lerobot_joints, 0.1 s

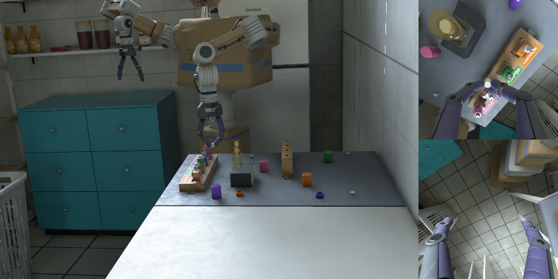R joints 132 42 -106 126 -82 32 83, 309 -269 307, 0 0 -100, 0 100 0, 126, tips 0 -74 146, 0 74 147. L joints 100 24 -123 63 -68 21 -76, 489 320 128, -1 0 -100, 89 -45 -1, 9, tips 0 12 146, 0 -14 146. Torso joints 565. Base. Camera 1704 1317 581, -74 -61 -27, -62 78 -7
{"right_j1.pos": 132.4, "right_j2.pos": 41.7, "right_j3.pos": -105.6, "right_j4.pos": 126.2, "right_j5.pos": -82.4, "right_j6.pos": 32.3, "right_j7.pos": 82.5, "right_grip.pos": 100, "right_thumb_x.pos": 0.0, "right_thumb_y.pos": -74.4, "right_thumb_z.pos": 146.1, "right_index_x.pos": 0.0, "right_index_y.pos": 73.7, "right_index_z.pos": 146.7, "left_j1.pos": 100.5, "left_j2.pos": 24.4, "left_j3.pos": -122.9, "left_j4.pos": 63.2, "left_j5.pos": -67.9, "left_j6.pos": 20.9, "left_j7.pos": -76.4, "left_grip.pos": 7, "left_thumb_x.pos": 0.0, "left_thumb_y.pos": 12.2, "left_thumb_z.pos": 145.6, "left_index_x.pos": 0.0, "left_index_y.pos": -13.7, "left_index_z.pos": 146.4, "t1.pos": 565.2, "forward.pos": 0.0, "left.pos": 0.0, "turn_left.pos": 0.0}

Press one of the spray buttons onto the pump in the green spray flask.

{"right_j1.pos": 132.4, "right_j2.pos": 41.8, "right_j3.pos": -105.5, "right_j4.pos": 126.3, "right_j5.pos": -82.4, "right_j6.pos": 32.4, "right_j7.pos": 82.5, "right_grip.pos": 100, "right_thumb_x.pos": 0.0, "right_thumb_y.pos": -74.4, "right_thumb_z.pos": 146.1, "right_index_x.pos": 0.0, "right_index_y.pos": 73.6, "right_index_z.pos": 146.8, "left_j1.pos": 97.4, "left_j2.pos": 12.5, "left_j3.pos": -128.9, "left_j4.pos": 42.9, "left_j5.pos": -67.6, "left_j6.pos": 31.4, "left_j7.pos": -82.1, "left_grip.pos": 0, "left_thumb_x.pos": 0.0, "left_thumb_y.pos": 5.8, "left_thumb_z.pos": 143.0, "left_index_x.pos": 0.0, "left_index_y.pos": -3.7, "left_index_z.pos": 142.4, "t1.pos": 565.2, "forward.pos": 0.0, "left.pos": 0.0, "turn_left.pos": 0.0}
